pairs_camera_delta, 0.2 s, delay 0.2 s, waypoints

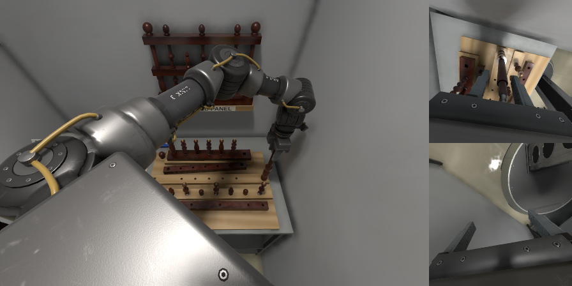R 206 862 563, -1 63 78, -77 -50 40, 110. L 246 41 730, 0 64 76, 1 76 -64, 46. Base. Head 39 50. Camera 1608, 0 -64 -76

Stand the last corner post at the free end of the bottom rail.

R: position x=+0 y=-1 z=+0 rotation rx=+0.0 ry=+0.1 rz=+0.0 | L: position x=+5 y=+6 z=+6 rotation rx=+0.1 ry=+0.3 rz=-0.2 | base forward=+1 left=+0 turn_left=+0.0 | head pan=-1.0 tilt=-0.1
